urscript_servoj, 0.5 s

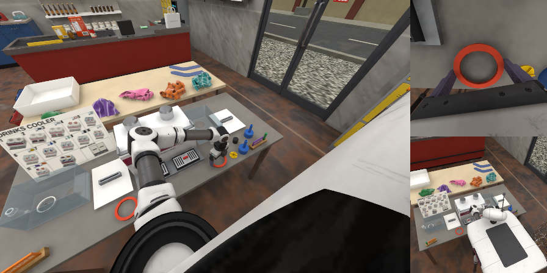R joints -4 85 113 98 100 68 68, 595 -342 21, 1 0 -100, 26 -97 0, 106. Torso joints 672. Base. Camera 238 -40 741, 58 -34 -74, -51 -86 0
servoj([-0.0662, 1.4764, 1.9738, 1.7097, 1.7409, 1.1889, 1.1860])
rq_move(9)
set_torso([0.672])
set_base([0.000, 0.000, 0.0000])

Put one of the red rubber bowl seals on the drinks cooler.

servoj([-0.1446, 1.6530, 1.8071, 1.8059, 1.5536, 1.3231, 1.2331])
rq_move(31)
set_base([0.000, 0.000, 0.0001])
